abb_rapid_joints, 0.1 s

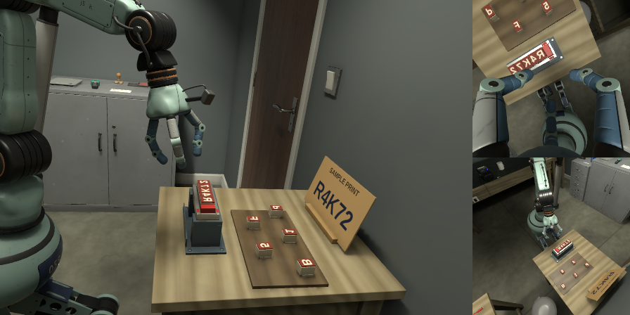R joints 24 -17 111 7 58 119, 364 -135 204, 27 -9 -96, -79 -59 -17, 66, tips 0 -41 147, 36 20 146, -36 21 147. Torso joints 118. Base. Camera 385 -788 458, 14 93 -35, 99 -10 12
MoveAbsJ [23.6,-16.5,110.6,6.8,58.0,119.5], vmax, fine, tool0;
g_MoveTo 66.2;
Set_thumb [0.0,-41.2,146.7];
Set_index [35.6,20.3,146.3];
Set_middle [-35.7,20.6,146.8];
Set_torso [117.9];
Set_base [0.0,0.0,0.0];

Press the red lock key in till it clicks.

MoveAbsJ [24.3,-22.1,115.6,8.0,54.3,118.3], vmax, fine, tool0;
g_MoveTo 66.1;
Set_thumb [0.0,-40.8,146.4];
Set_index [35.7,20.3,146.2];
Set_middle [-35.7,20.8,146.7];
